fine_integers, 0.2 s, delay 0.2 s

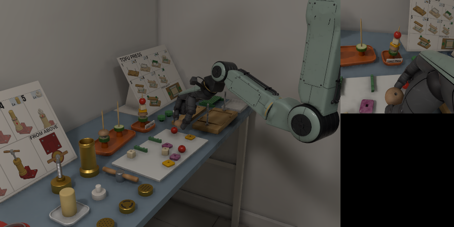R 528 -152 97, 22 28 -93, 79 -61 0, 21, tips 19 27 149, 20 82 150, 8 53 77, -13 49 70. Camera 38 876 577, 43 -83 -36, -89 -46 0
52764,-15178,9722,-26357,-13040,-4867,2115,1949,2717,14874,2026,8214,14992,801,5270,7743,-1333,4944,7000

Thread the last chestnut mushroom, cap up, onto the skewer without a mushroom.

62071,-14077,13907,-26625,-12613,-4950,643,2022,3438,14714,2116,7473,14863,800,5316,7643,-1336,5212,6742
